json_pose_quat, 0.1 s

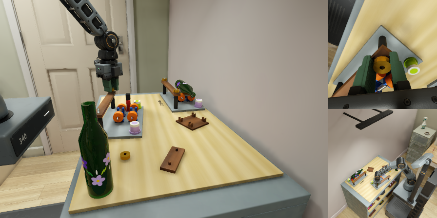R 396 246 114, 0 0 -100, 73 68 0, 26. Base. Camera 444 -528 317, 21 90 -37, 97 -22 1
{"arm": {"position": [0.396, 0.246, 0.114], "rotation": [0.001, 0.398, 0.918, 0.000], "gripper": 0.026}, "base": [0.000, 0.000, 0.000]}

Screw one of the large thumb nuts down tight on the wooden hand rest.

{"arm": {"position": [0.397, 0.247, 0.111], "rotation": [0.001, 0.614, 0.790, 0.000], "gripper": 0.020}}
